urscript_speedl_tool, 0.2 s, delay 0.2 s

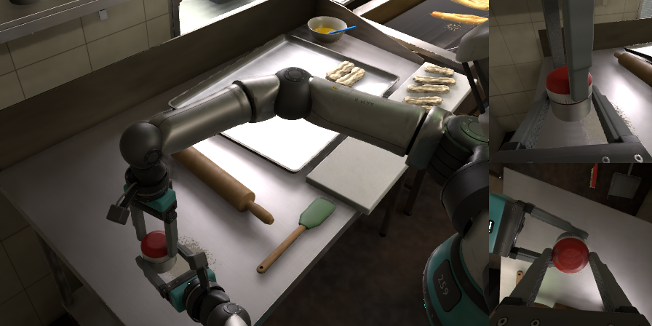R -146 699 559, -1 100 -1, -86 0 52, 61. L -147 738 564, -61 22 77, 78 0 62, 61. Camera 843, 1 67 74, 100 -2 0

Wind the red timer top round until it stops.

speedl(in_tool([0.000, 0.000, 0.000, 0.00, 0.00, 0.00]), a=5) # right
rq_move(115) # right
speedl(in_tool([0.000, 0.000, 0.000, 0.00, 0.00, 0.00]), a=5) # left
rq_move(1) # left
